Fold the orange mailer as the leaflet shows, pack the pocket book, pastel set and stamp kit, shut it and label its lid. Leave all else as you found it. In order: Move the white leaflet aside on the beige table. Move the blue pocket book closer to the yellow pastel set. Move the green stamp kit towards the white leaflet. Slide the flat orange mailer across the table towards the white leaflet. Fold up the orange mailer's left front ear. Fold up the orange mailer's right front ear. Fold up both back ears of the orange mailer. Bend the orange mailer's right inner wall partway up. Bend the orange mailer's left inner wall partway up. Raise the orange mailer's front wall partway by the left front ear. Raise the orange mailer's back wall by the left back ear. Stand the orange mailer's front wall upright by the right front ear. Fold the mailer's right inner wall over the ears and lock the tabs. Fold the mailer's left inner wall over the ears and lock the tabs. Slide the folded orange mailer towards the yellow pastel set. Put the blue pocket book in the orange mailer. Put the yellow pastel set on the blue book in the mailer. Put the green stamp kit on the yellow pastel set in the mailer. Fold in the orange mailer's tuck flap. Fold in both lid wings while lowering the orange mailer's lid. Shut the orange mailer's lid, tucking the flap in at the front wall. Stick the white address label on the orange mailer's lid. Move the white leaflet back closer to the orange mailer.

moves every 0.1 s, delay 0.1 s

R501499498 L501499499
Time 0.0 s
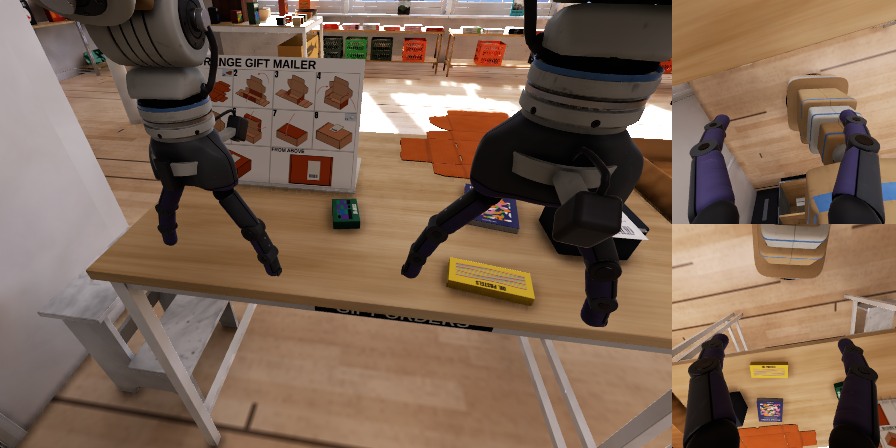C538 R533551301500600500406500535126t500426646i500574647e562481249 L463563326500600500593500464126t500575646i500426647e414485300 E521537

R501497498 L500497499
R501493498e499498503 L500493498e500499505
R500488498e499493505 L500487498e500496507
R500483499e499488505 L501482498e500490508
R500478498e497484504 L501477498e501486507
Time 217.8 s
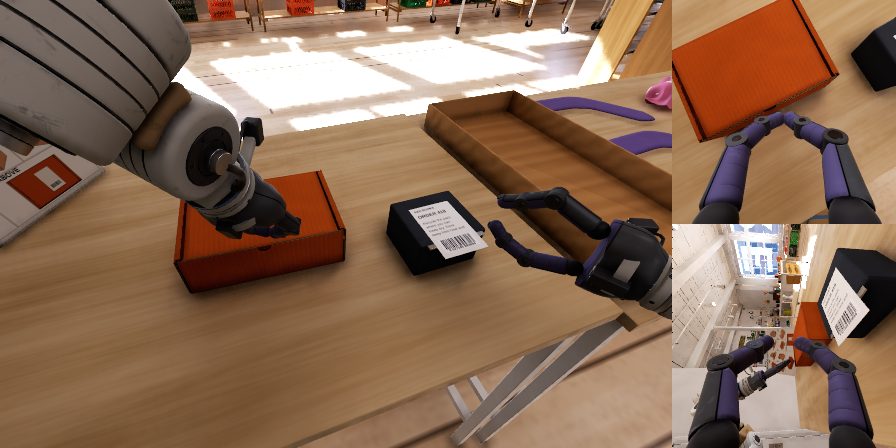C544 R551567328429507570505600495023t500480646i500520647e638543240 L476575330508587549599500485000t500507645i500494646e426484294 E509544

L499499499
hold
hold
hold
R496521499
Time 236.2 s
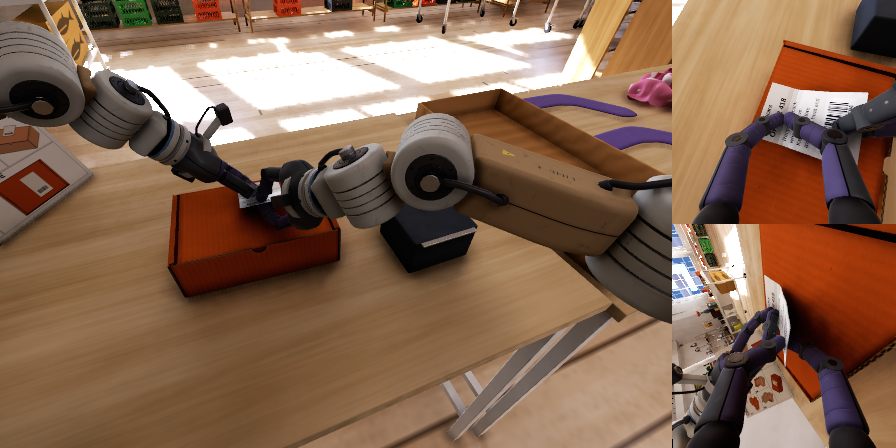C544 R470581353439555556521580444000t500494646i500508647e566545295 L462586367550578539561500421000t500507645i500494646e390515301 E509544

Rt500489500i500511500 L500509499
Ri500511499
Ri500510499
hold
hold
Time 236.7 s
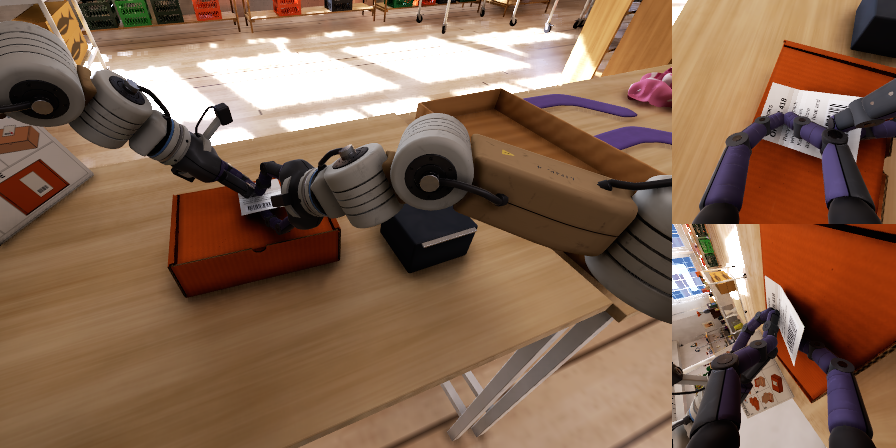C544 R470581353439555557520580444020t500484646i500520647e566545295 L462586367550578539561500421000t500507645i500495646e390515301 E509544

Ri500501499
Ri500500499
R502498497i500499499
R502498495i500498499
R503497493i500497500
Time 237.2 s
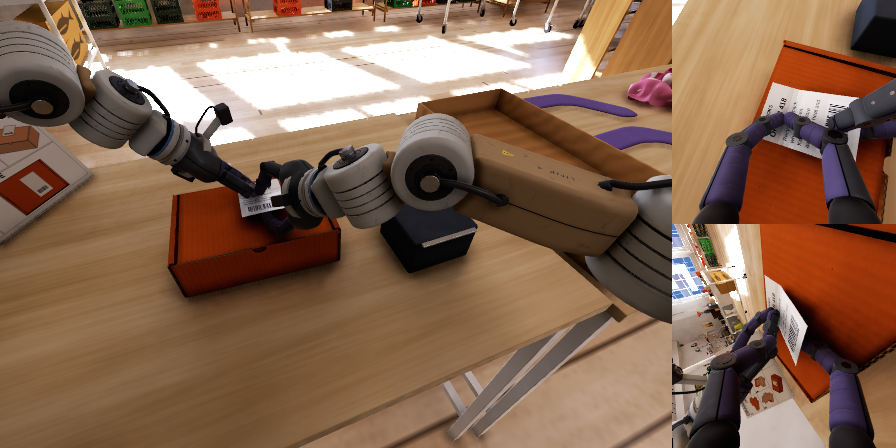C544 R470581353439555557520580444022t500483646i500522646e566545295 L462586367550578538561500421000t500507645i500495646e390515301 E509544

R503496491
R504496489i500498499
Ri500498499
Ri500498498
R501498494499500500500
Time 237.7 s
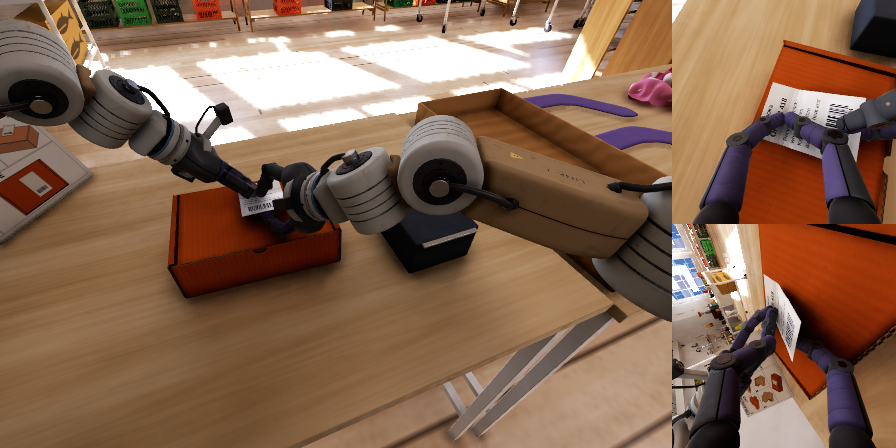C544 R471581351439555557520581444019t500483646i500519648e568545294 L462586367550578538561500421000t500508645i500495646e391515300 E509544

R501498495
Ri500499500
hold
hold
hold
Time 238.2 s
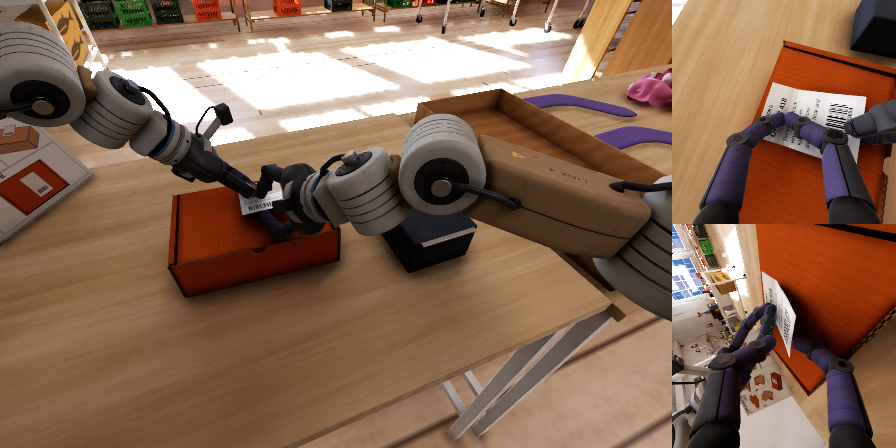C544 R471580350439555557520580444017t500483646i500517646e567545295 L462586367550578538561500421000t500507645i500495646e390515301 E509544

R500500500
hold
hold
hold
R501500500t500505500i500495500
R500501502
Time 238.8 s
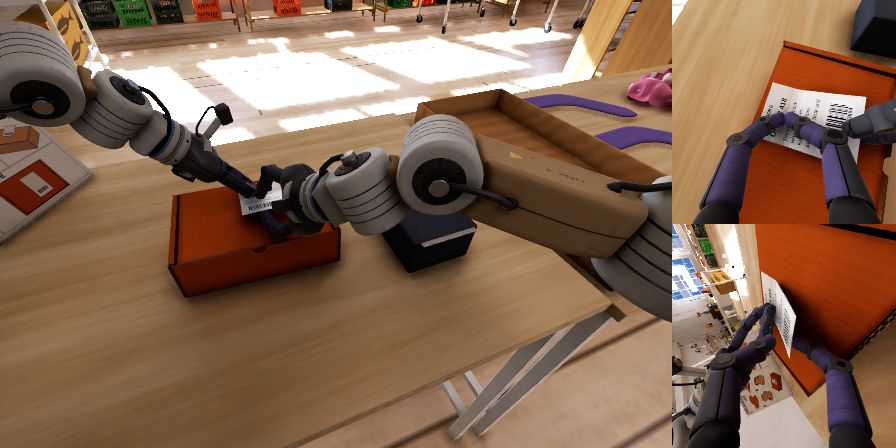C544 R471581350439555557520580444017t500483646i500517647e567545295 L462586367550578538561500421000t500507645i500495646e390515301 E509544

R500502503t500505500i500495500
R500502503t500505500i500495500
Rt500505500i500495500
Rt500505500i500495500
Rt500505500i500495500
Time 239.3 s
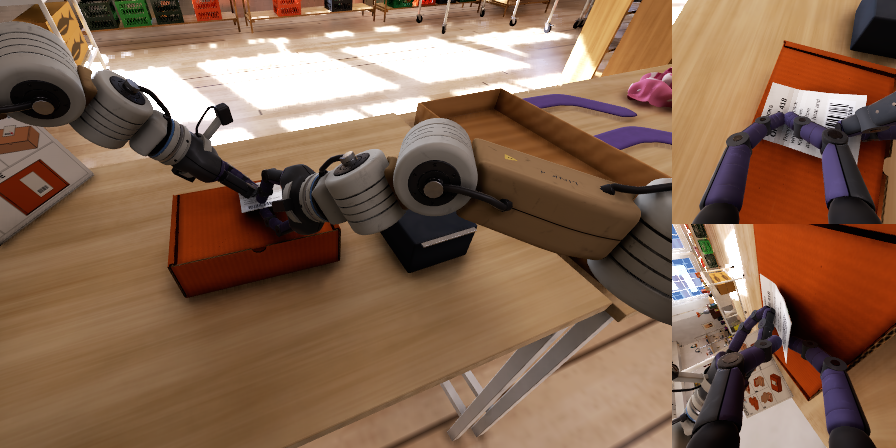C544 R470582352439555557520580444003t500491646i500510647e566546295 L462586367550578538561500421000t500507645i500495646e390515301 E509544

Rt500502499i500497499
Rt500505497i500492496 L499507499
Rt500506497i500490495 L499504499
R500497500503500501500 L496497498
R500494499506500502500t500507497 L492489497i500507497
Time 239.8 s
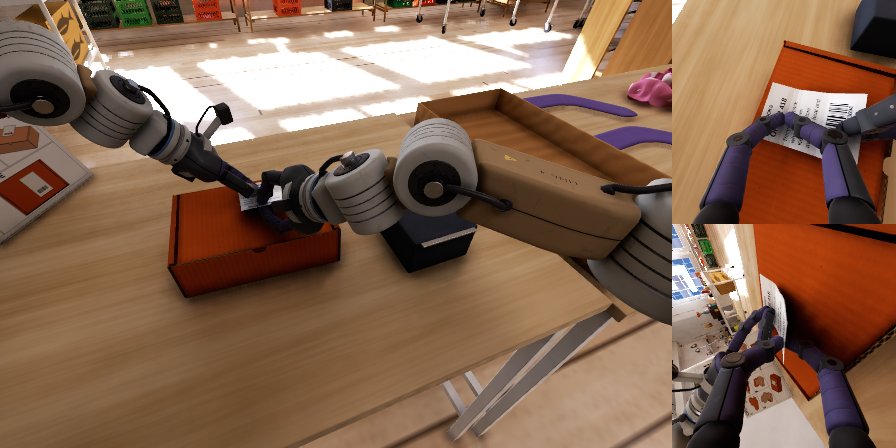C544 R470582351439555557520580444000t500493646i500507646e566546295 L462586367550578538561500421000t500508646i500495646e390515301 E509544

R501492498509500503500 L489482495i500508496
R501490497512500504500 L488478493t500492497i500510495
R502488497514500504500 L487480491
R501491497510500503500 L491487494
Lt500493497
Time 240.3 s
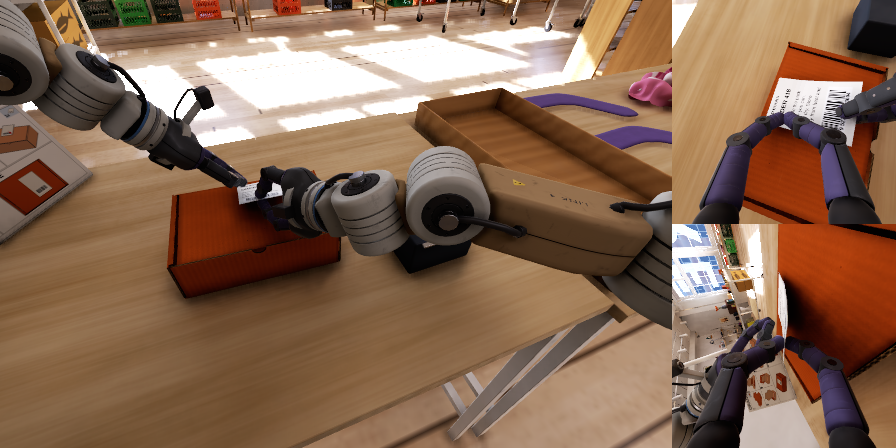C544 R470578351436542565516589458000t500494646i500507646e571549294 L456578365549579538562500421000t500506646i500495646e386512296 E509544

hold
R501498499 L501498499t500494498i500508497
R502496495504501501500 L500494495t500497499i500504498
R502492491508503502500 L500490490
R502496490505503502500 L505493489t500497498
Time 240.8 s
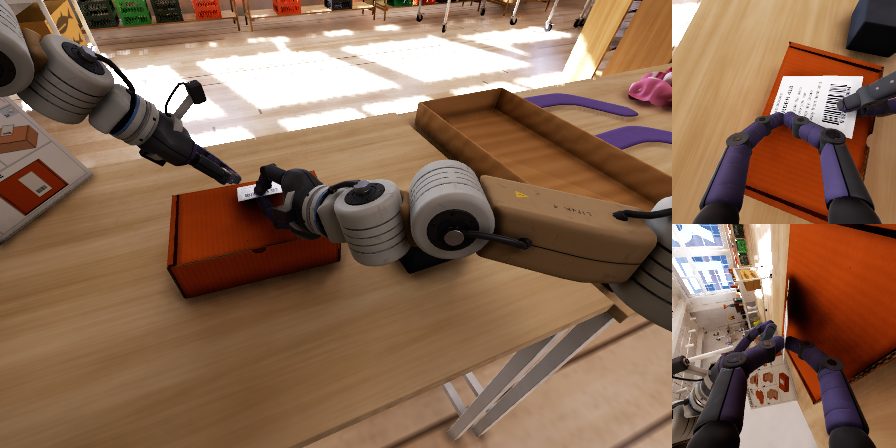C544 R470577351436537567514592463000t500494646i500507646e573550293 L455577364549579538562500421000t500506646i500494647e385511294 E509544

R502503492498502500500 L512500493
R503508494491501498500 L516506498t500498498
R502508495487500497500 L517509500i500504498
R502506496486500496500 L514511500
R501504497486500496500 L511512500
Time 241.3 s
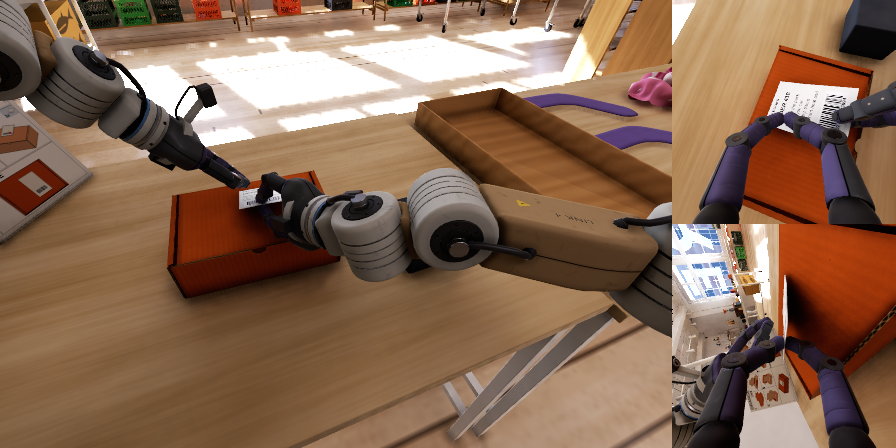C544 R471578347439542567514589457000t500494646i500507646e572551293 L460578361548579538562500421000t500507646i500494646e387511296 E509544

R501502497489500497500 L508513499
R501501497493500498500 L505513499
L502514499
L501514499
L501509499
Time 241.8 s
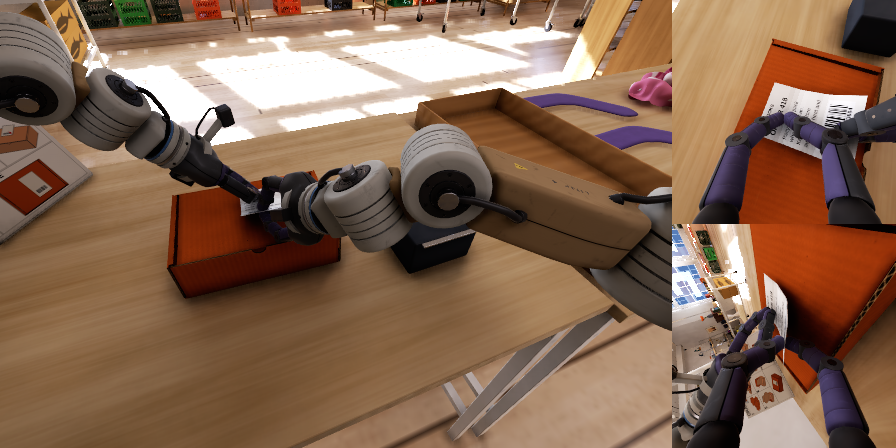C544 R471581346441555559518580443000t500494646i500507646e568548294 L464585362548579538562500421000t500507645i500494646e390514299 E509544

Lt500495498i500506497
L500507498t500494498i500509497
hold
Lt500494498
hold
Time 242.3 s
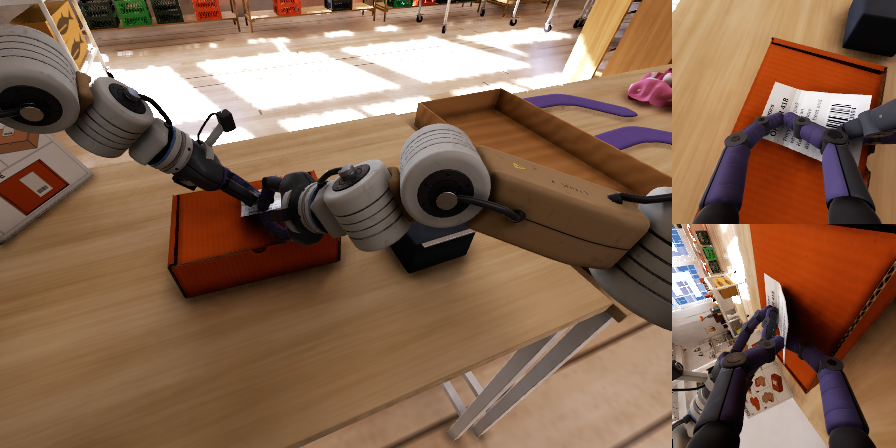C544 R471581347441555559518580443000t500494646i500507646e568548294 L464586362549578539562500421000t500507645i500494646e389515300 E509544

Lt500493498i500510496
R501498498
hold
hold
Rt500504499i500494498
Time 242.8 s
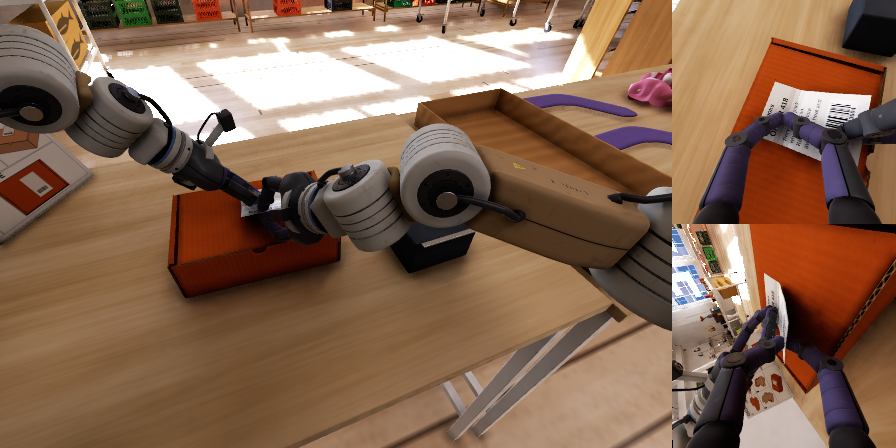C544 R471581347441555559518580443000t500494646i500507646e568548294 L464586362549578539561500421000t500506645i500494646e389515300 E509544

Rt500501500i500499500
Rt500498500i500502500
R501498499t500496500i500504500
Rt500493500i500507500
Rt500491500i500510499
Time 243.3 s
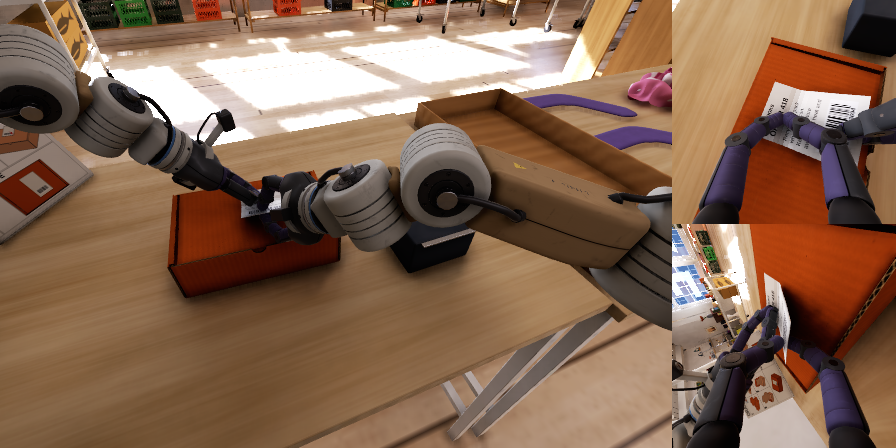C544 R471581347441555559518580443004t500490646i500511647e568548294 L464586362549578539561500421000t500506645i500494646e389515300 E509544

Ri500509499
Ri500507499
Rt500497500
Rt500497501
Ri500500499
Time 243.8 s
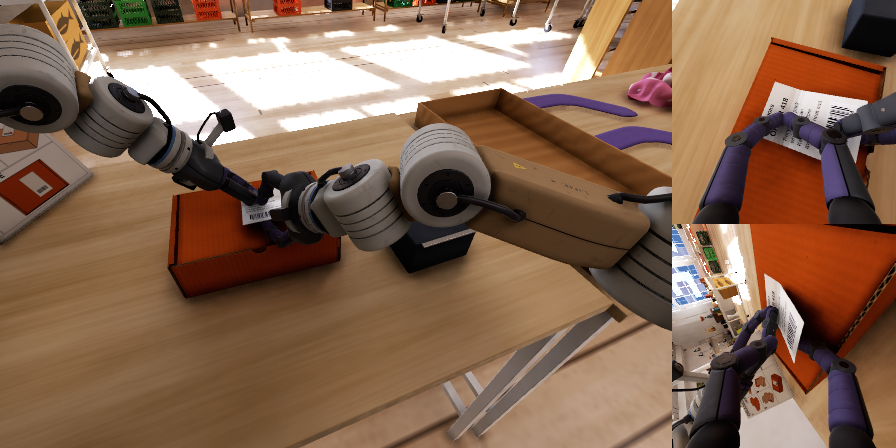C544 R471581347441555559518580443020t500484645i500520647e568548294 L464586362549578538561500421000t500506645i500494646e389515300 E509544

Ri500499499
R501497497i500498499
R502496495t500497501
R503496493i500498500
R503496490i500497500
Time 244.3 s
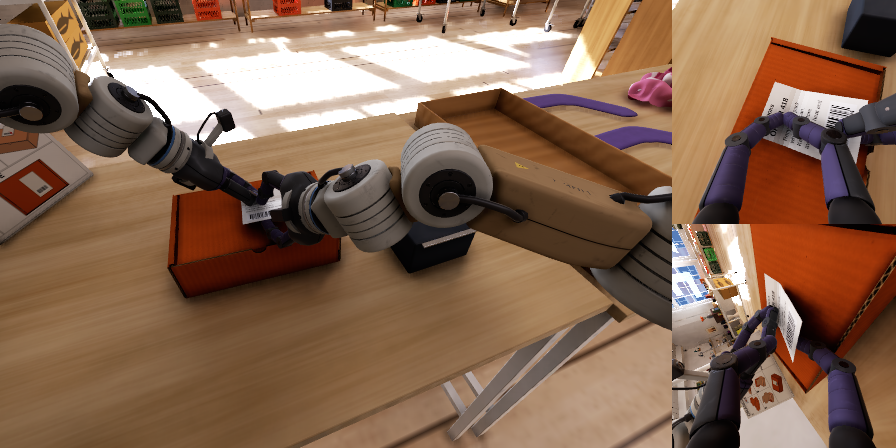C544 R472580346441555560518581443020t500482646i500519647e568548294 L464586362550578538561500421000t500506645i500494646e389515300 E509544

R503497489i500497499
R503497490t500501500i500497498
R502497492
hold
hold
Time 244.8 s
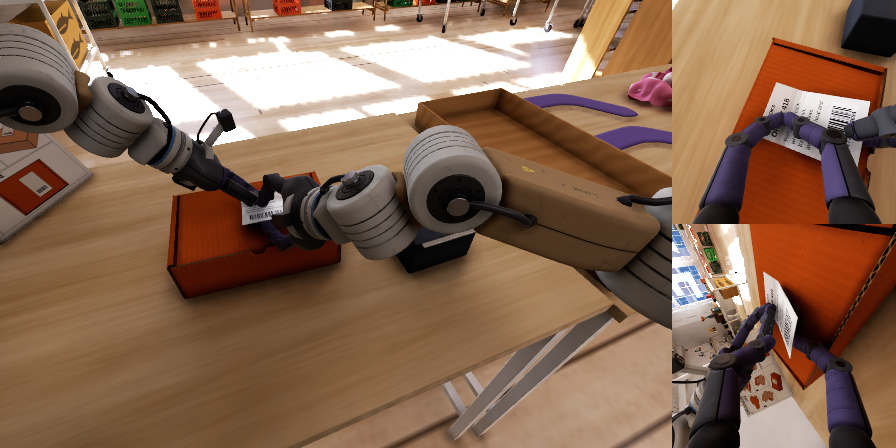C544 R472580344441555560518581444018t500482646i500517648e569548294 L464586362550578538561500421000t500506645i500494646e389515300 E509544

Ri500498498 L499508500
R502498497i500499499 L499509500
R501499498i500501501
R502499497
R502499496
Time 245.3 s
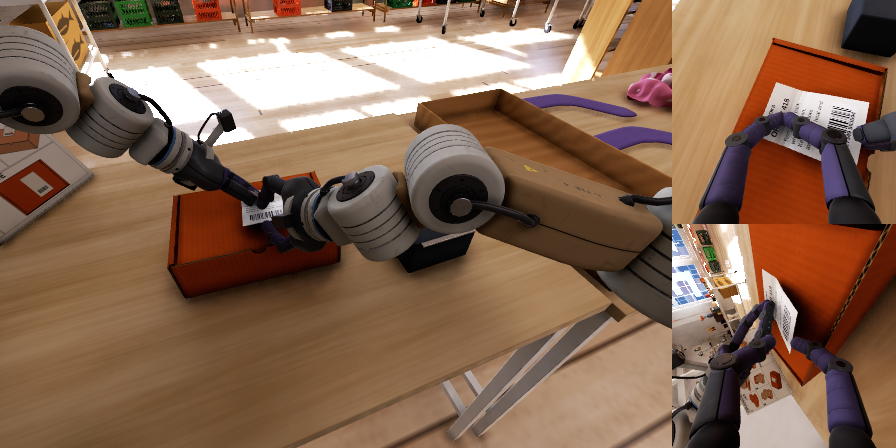C544 R472580343441555559518581444017t500482646i500516646e569548295 L464586363550578538561500421000t500506645i500494646e389515300 E509544

R502499496
hold
R501499498
hold
hold
R504499488t500497500i500503500 L499502499
